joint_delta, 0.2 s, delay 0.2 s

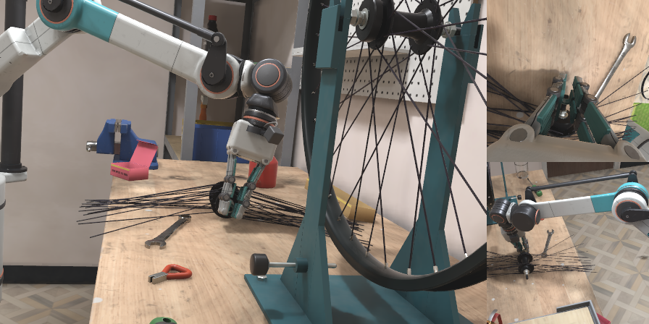R joints -15 52 107 -17 97 -118, 792 124 43, -5 -32 -95, -74 -62 25, 14. Torso joints 18. Camera 1303 -672 275, -52 84 -15, 84 54 10

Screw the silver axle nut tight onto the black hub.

R479654403413667458486
